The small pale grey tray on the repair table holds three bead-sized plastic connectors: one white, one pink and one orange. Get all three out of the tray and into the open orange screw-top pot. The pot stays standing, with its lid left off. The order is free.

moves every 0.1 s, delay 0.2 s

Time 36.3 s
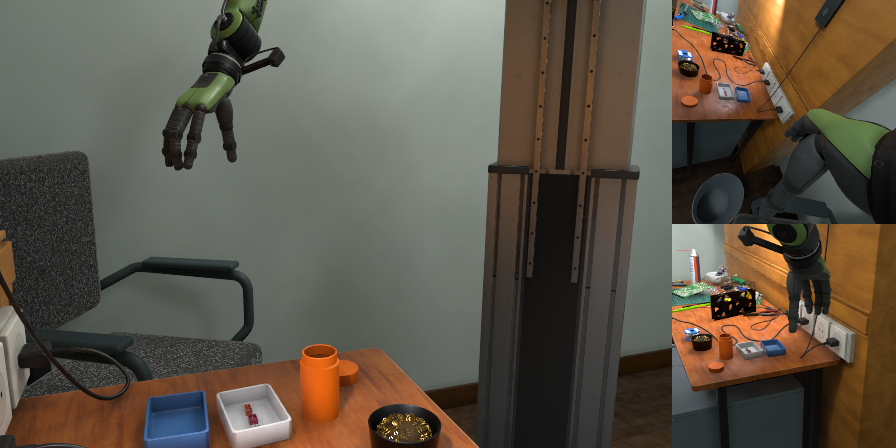C511 R451518478500600500455500410096t515488623i521606624m504606625r487607622e476413542

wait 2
Ri501500500r500489501
Ri502500500m501500500r500458494
Ri502500500m502500500r502437467
Rm502500500r503449447
Rr502478457
Rr501496479
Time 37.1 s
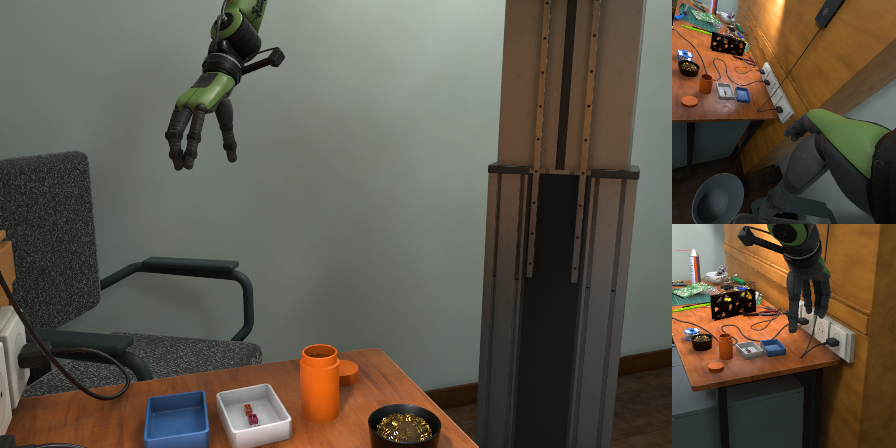C511 R451518478500600500455500410096t515488623i523605624m505606625r488563614e476413542

Rr500499493
Rt500501500i501498501m500499500r500500495
R501500498498501500500t500509501i500488501m500491500
R503500494495503500500t500511501i500486501m500488500
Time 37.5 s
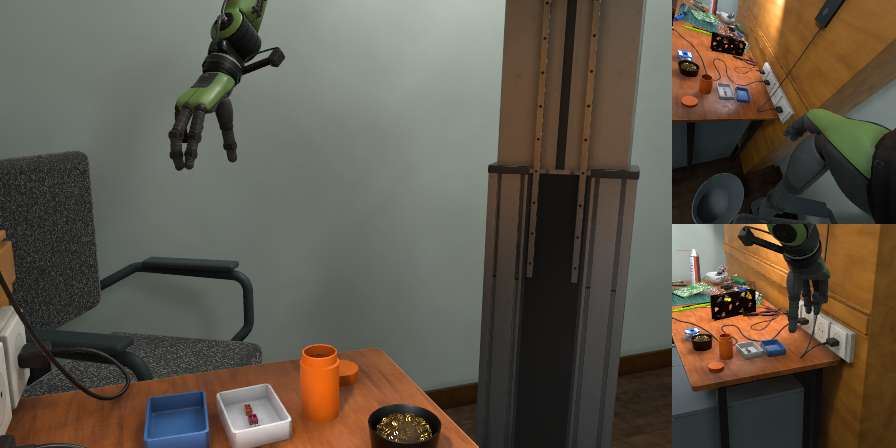C511 R451518478500600500456500410096t515488623i523606624m506606625r490539570e476413542

R506500489490505501500t500515501i500488500m500488500
R509501484487506501500t500512500i500490499m500488500
R511502478485508501500t500513500i500489500m500488500
R513504472484509501500t500514500i500488500m500488500
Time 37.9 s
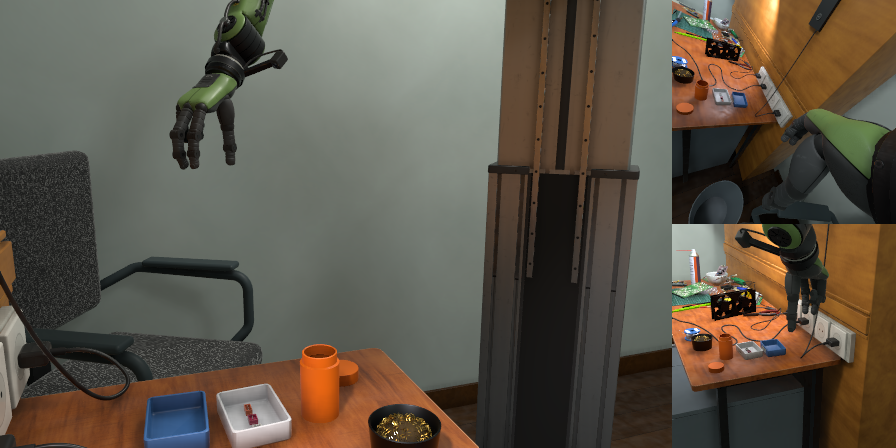C511 R452518475500600493452493412079t515499624i523591626m506595625r490540566e479418547

R514505466484509501500t500513500i500488500m500488500
R514507463485509500500t500510500i500488500m500488500
R514509461486510500500t500509500i500488500m500488500
R514512459488510499500t500509500i500489500m500488500
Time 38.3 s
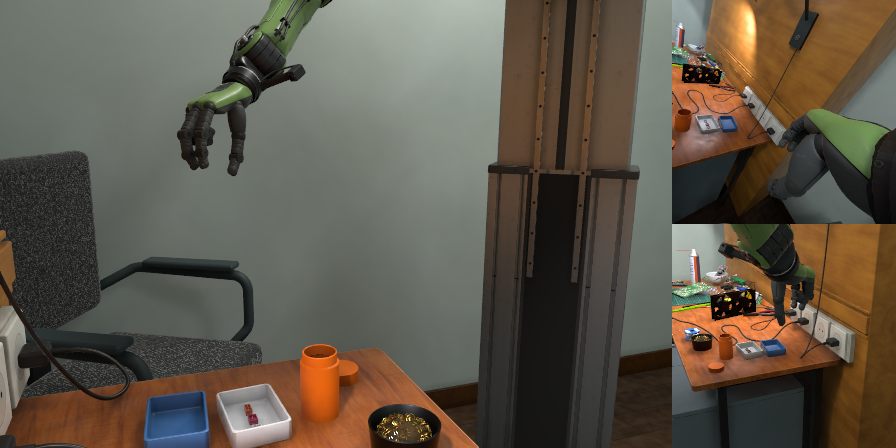C511 R457520464496596471442474422048t515516624i523577625m506580625r490540566e493439554

R514513456491509499500t500510500i500495500m500495500
R514515453493509498500t500503500i500496500m500495500
R514517451496508498500t500504500m500496500
R515519451499507497500t500505499i500496499m500496499
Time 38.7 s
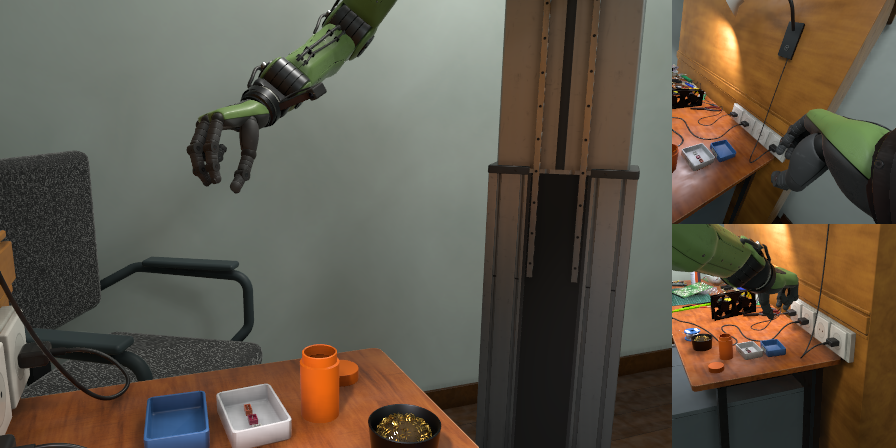C511 R462524446492589456432463437023t515527625i523564625m506566625r490540566e509464546

R515519451502505496500t502518494i499491497m500491496r500500497
R515518452504503496500t500505499i500498499m500497499r500500499
R516518452507501496500t500496501i500503501m500502501r500500501
R518518453509499496500t499491503r500500502
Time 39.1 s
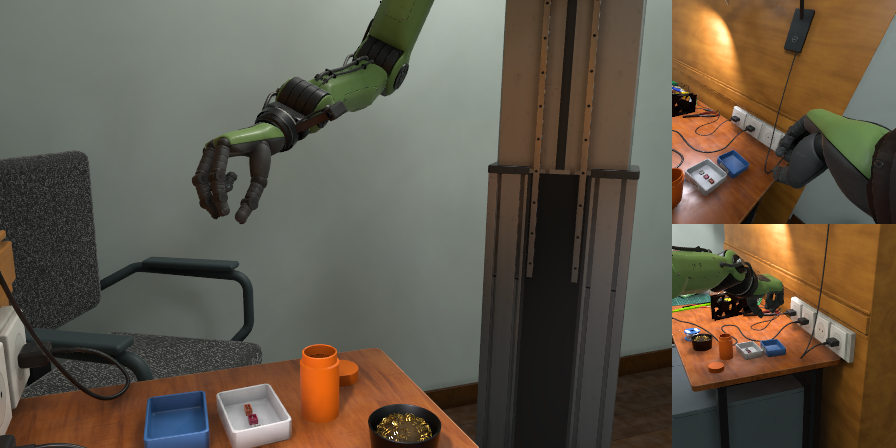C511 R468531426491589455425464445010t515535623i523559624m506561624r490540566e523481525

R519516453510497496500
R520514455511495496500
R519511462511494496500
R516507471509494497500
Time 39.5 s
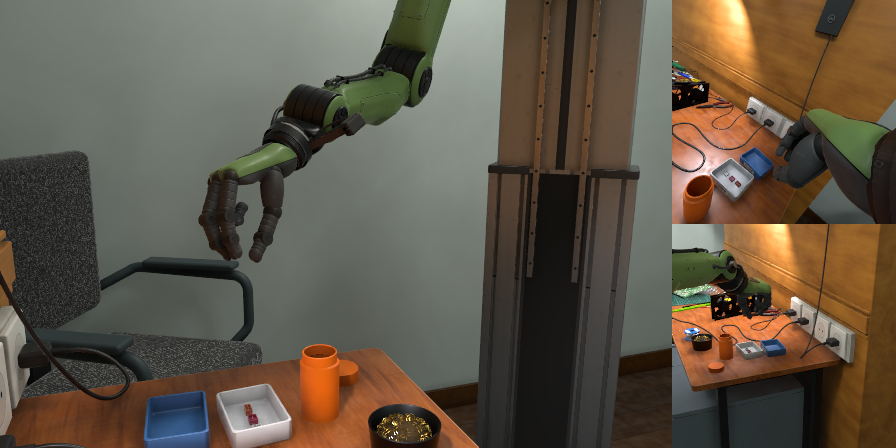C511 R476539406497594465423476440015t515532624i523562625m506562625r490540566e530486501

R512504481506496498500
R508502489503497499500
R504501495
R501500498
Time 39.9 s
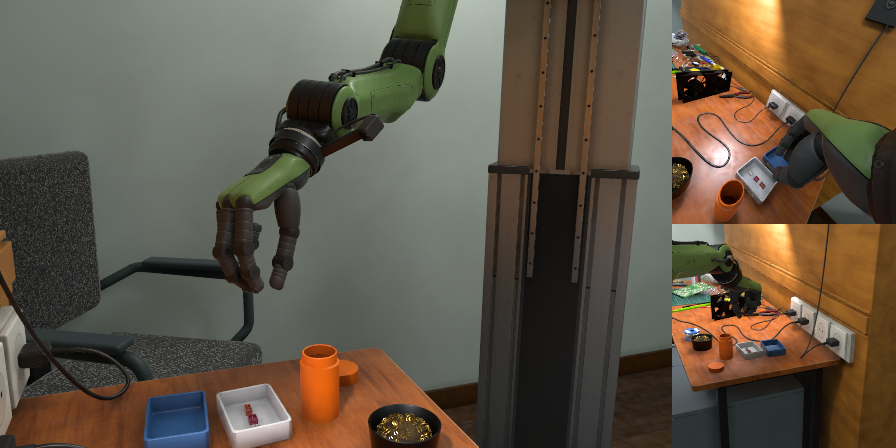C511 R482543393504597478428487432016t515531624i523562625m506562625r490540566e531484485

hold
hold
hold
R500502500e500503500
R500509500e500510500
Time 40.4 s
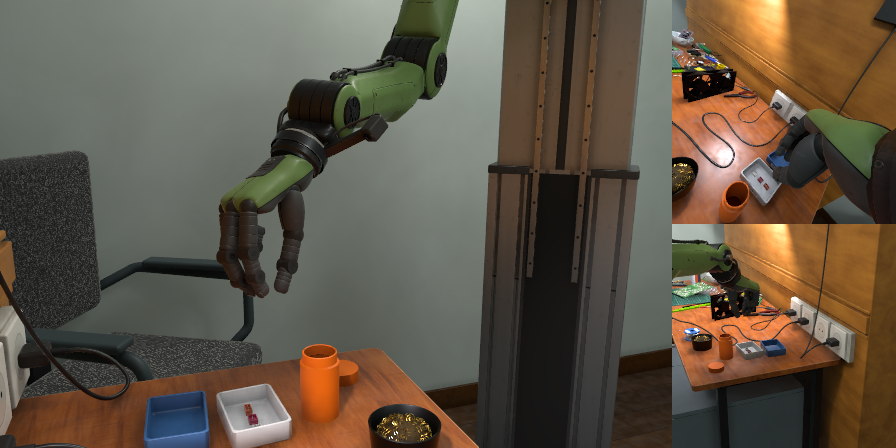C511 R483543392504598479429488431016t515531624i523562625m506562625r490540566e532484484

R500518500e500518500
R500524500e500522499
R500524500e500522499
R500520500e500521500
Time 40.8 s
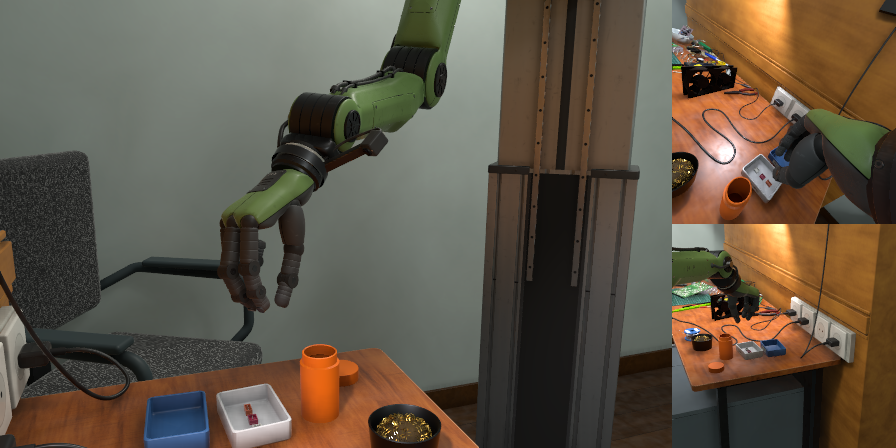C511 R483548392504598479428488431016t515531624i523562625m506562625r490540566e531487484

R501513500e500517501
hold
R500500500
hold
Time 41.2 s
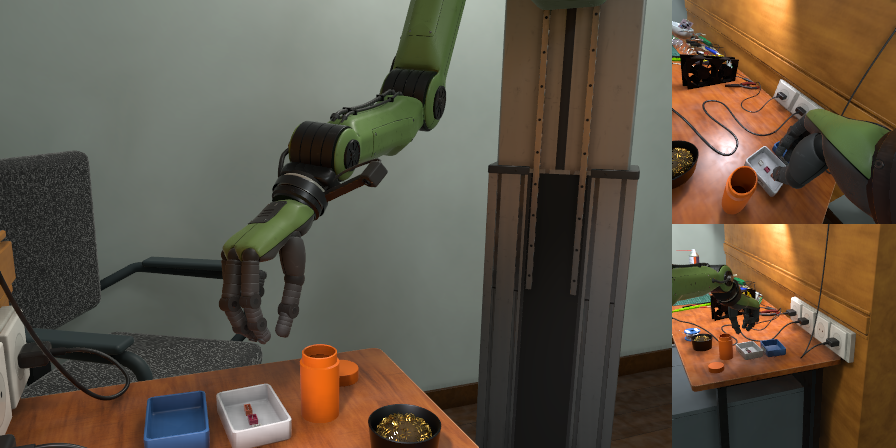C511 R484556392504598478428488431016t515531624i523562625m506562625r490540566e532496484

hold
hold
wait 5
R501508500501500499500t500502500
R501517501t500506498i500497499m500498499r500500499
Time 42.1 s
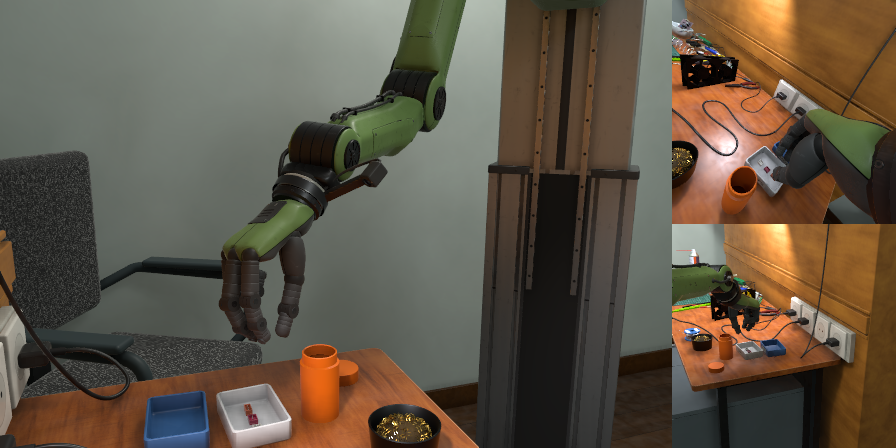C511 R483555392504598478428488431016t515531624i523562625m506562625r490540566e532496484

R501526500t500502500i500499500m500499500
R500530499499500500500t500505498i500497499m500498499
R499529499t501507498i500497499m500496499r500500497
R499526500499500500500t501509498i500496499
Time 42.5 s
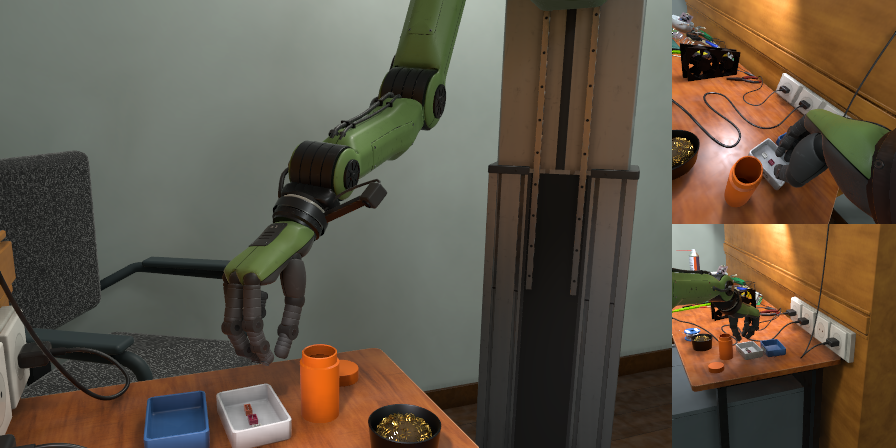C511 R484563392505598479428489431011t515535624i523560625m506561625r490540565e531496482

R500519500m500497499r500500497
R500514500t499492502i500504501m500503501r500500503
R500510501t498488504i500504502m500503502
R501509502t498489503m500499501
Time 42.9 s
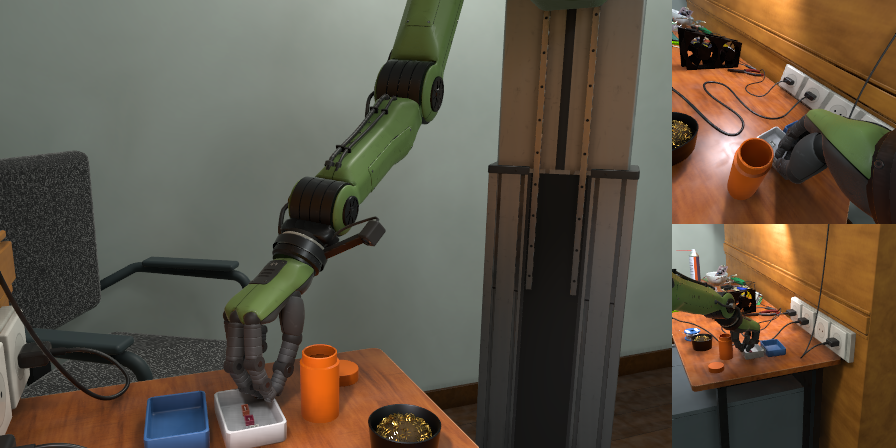C511 R483572392505597478429488431000t517544621i523557624m506557623r490540562e529493476

Rt499497501i500501500
R500501500m500495500
Rm500496501
Rm500496501
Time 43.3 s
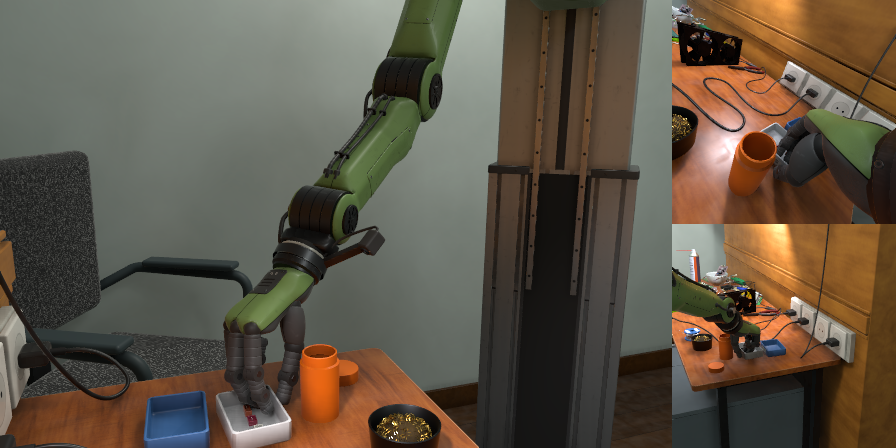C511 R483575392505597478429488431011t515533625i523561625m506558625r490540566e528492474

Rm500496500
R500501500t500504499i500499500m500500499
Rt501509498i500497500m500499499r500500498
Rt501512496i499495498m500497498r500500497
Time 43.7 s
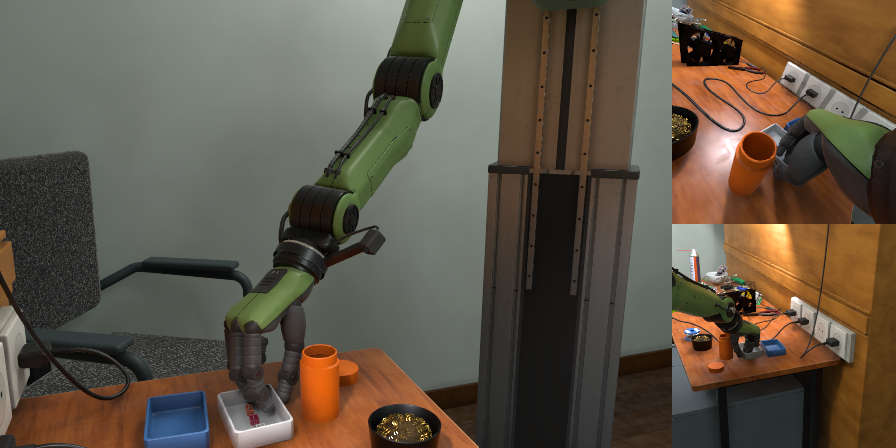C511 R483575392505597478429488431008t515533624i523561625m506552625r490540566e528492474

Rt501511497
Ri500496499r500500497
Rt500505499i500498500r500500497
Rt500503499m500498500
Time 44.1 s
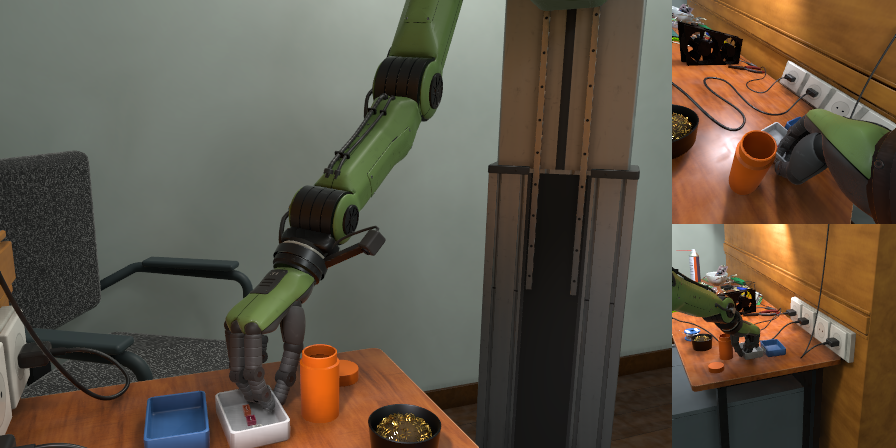C511 R484575392505597478429488431000t516540623i523559624m506552624r490540563e528492474

Rt500504499r500500497
hold
Rr500501497
R500497500
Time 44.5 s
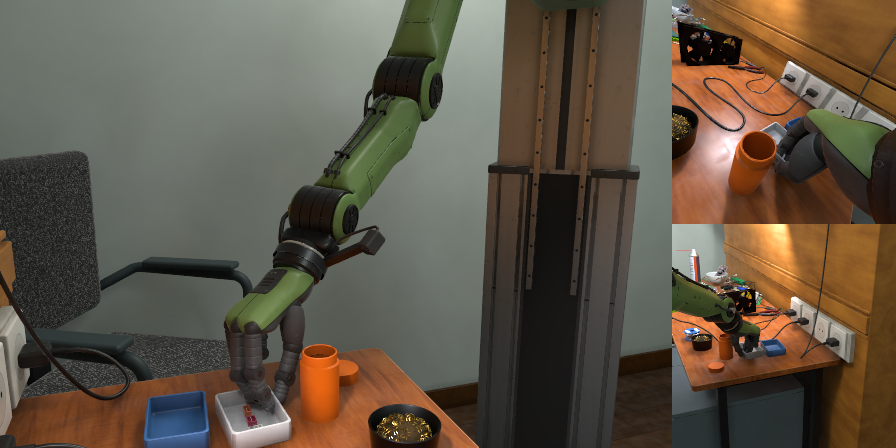C511 R484575392505597478428488431001t516539624i523558625m506551624r490540560e528492474

R500493500
R500487500m500497499r500501499
R501481500
R501479500
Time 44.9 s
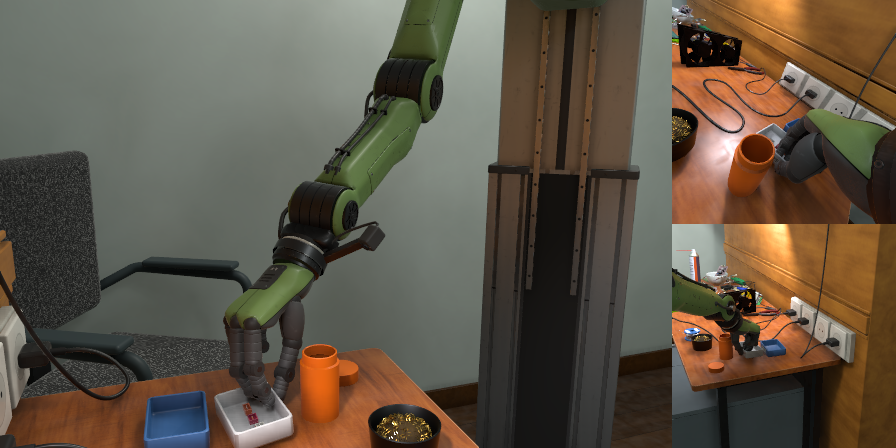C511 R483573392505597478428489431001t516539624i523558625m506552625r490541557e529493475

R500482500
R500490500
R500496499t500505499m499496498r500501499
hold
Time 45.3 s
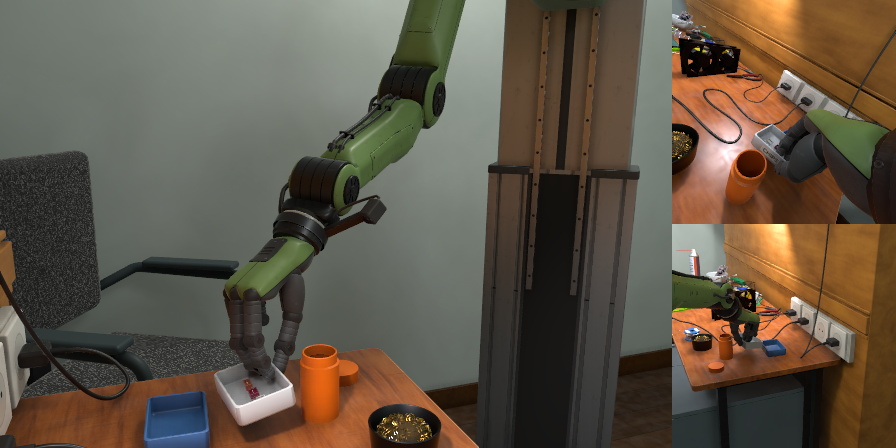C511 R484565392505597478428488431001t516539624i523558625m507552625r490542557e531495480

hold
R497495498501497503500
R494489497502494506500t499506498i500497500m500495498
R491484496503492509500
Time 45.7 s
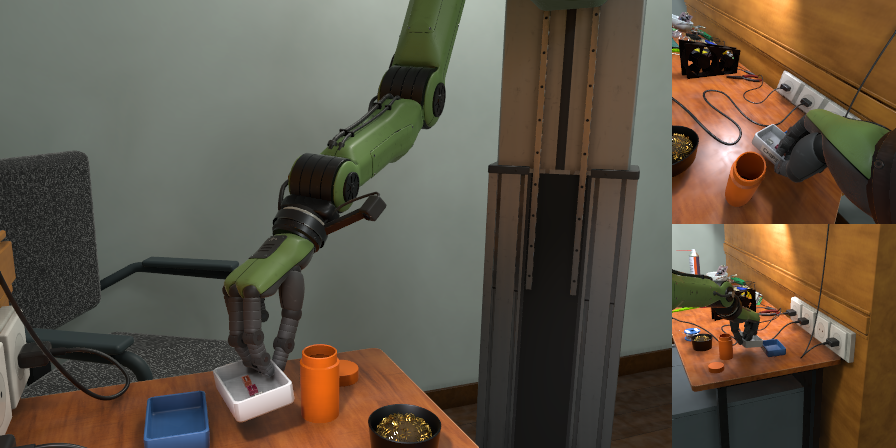C511 R484565392505598478429488431000t516540624i523558625m506552625r490543556e531495480

R490483497504489512500
R492484499506488513500
R495488502508487512500
R497490504509487512500
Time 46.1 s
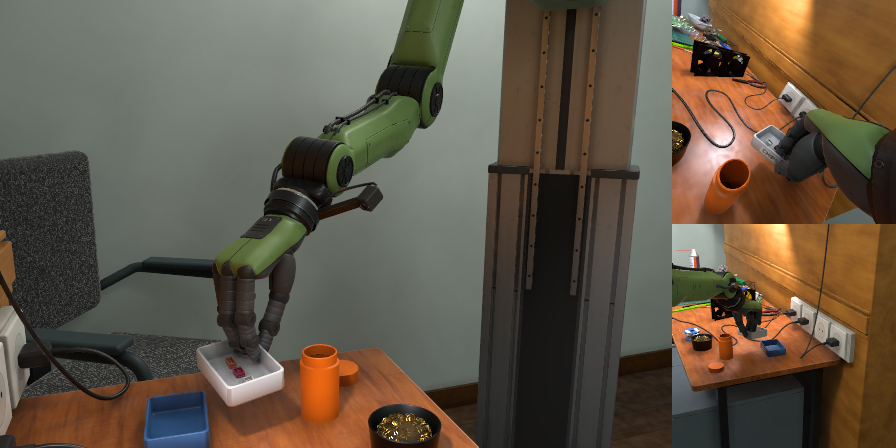C511 R479559391493598483441482421000t515540624i523558625m507551625r490543556e530495480

R499491505509487511500
R500491504509487511500
R500490502509486511500
R499487500509486511500
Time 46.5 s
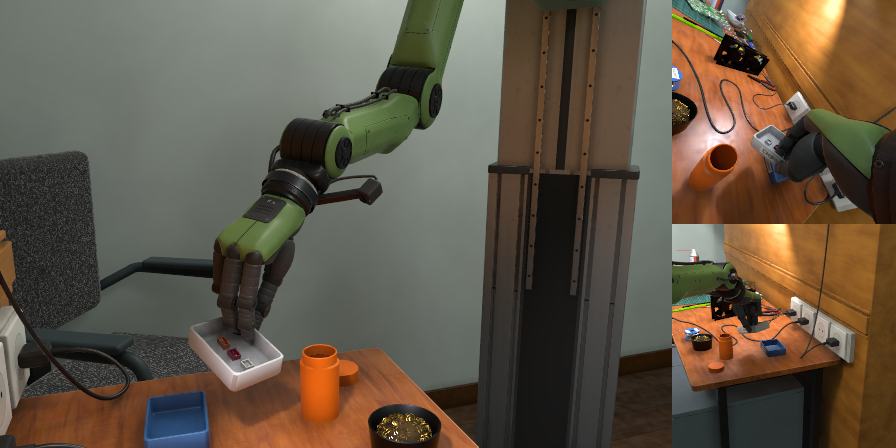C511 R478554393479598493460485410000t515539624i523558625m507551625r490543556e530495482

R499485499508486511500
R499484498508486511500
R499485499508486511500
R500486499508486511500t500506498i500499500m499494497
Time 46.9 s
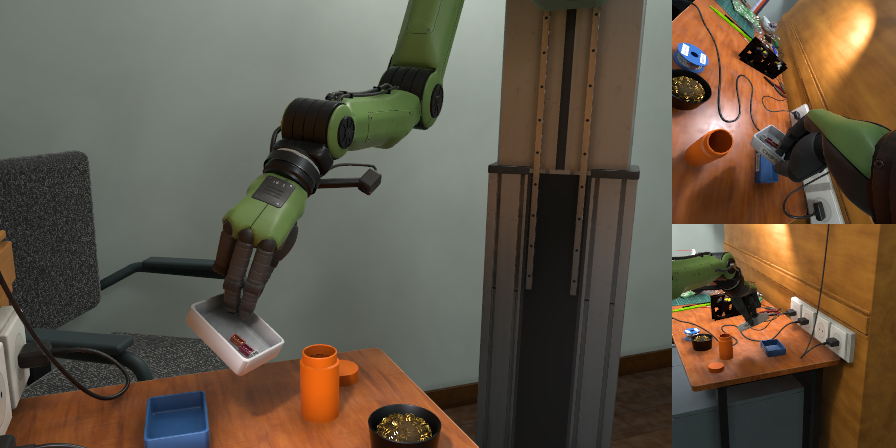C511 R477549393464593499481492402000t515539624i523558625m507551625r490543556e530495482

R502489500509486510500
R503493502510486509500
R504494502511486508500
R505496503511486508500
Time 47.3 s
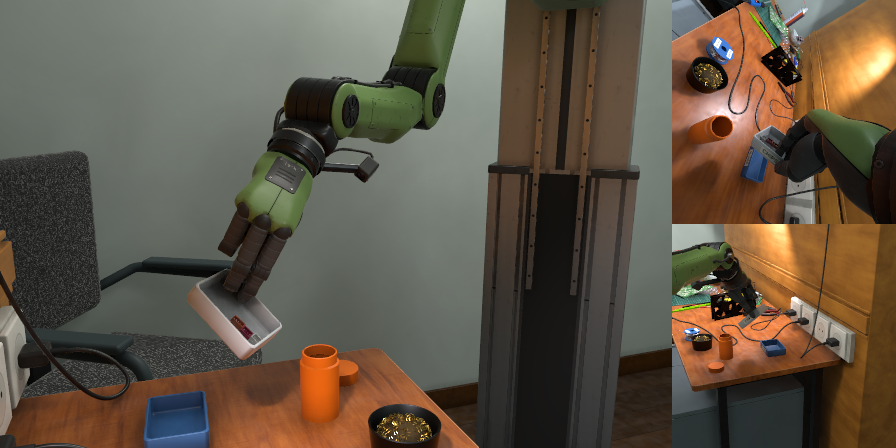C511 R476543393450586502502503400000t516539624i524558626m506551625r490543556e531495481

R506495502510485508500
R506496502510485508500
R505496501510485508500
R505496500509485507500
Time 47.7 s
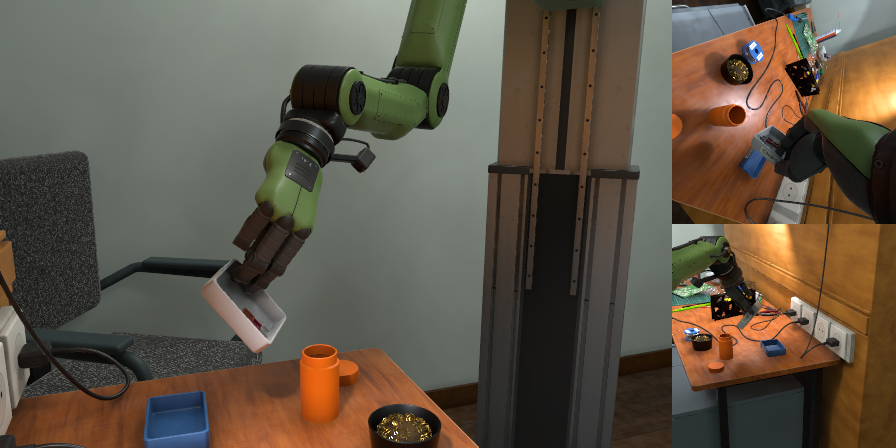C511 R478541394439579503521519404000t516539624i524558626m506551625r490543556e532495480

R505496499509485507500
R505496499509484508500
R505496499508484508500
R506496498508484508500
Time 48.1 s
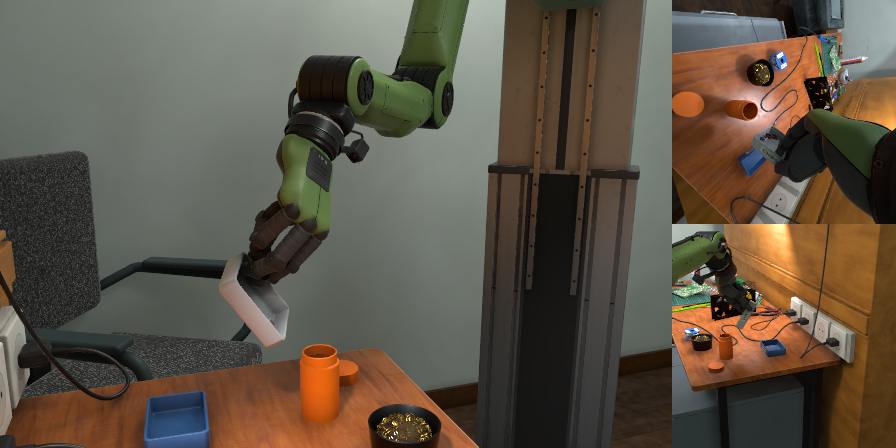C511 R480539394431572499538535415000t516539624i524558626m506551625r490543556e534495479

R506497498507484508500
R506498497507483508500
R506499497507483508500
R506498496506484508500
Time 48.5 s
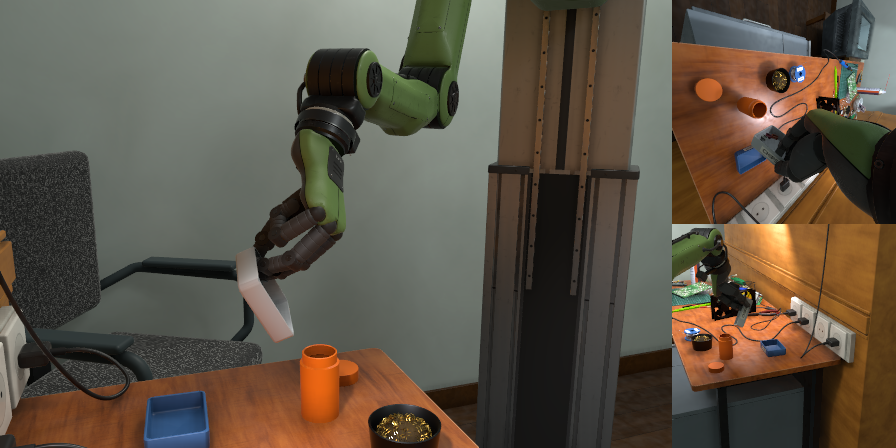C511 R482538393424564488552549430000t516539624i524558626m506551625r490543556e535495478

R506499497506484508500
R506500497506483508500
R506500496505483509500
R507501496505483509500
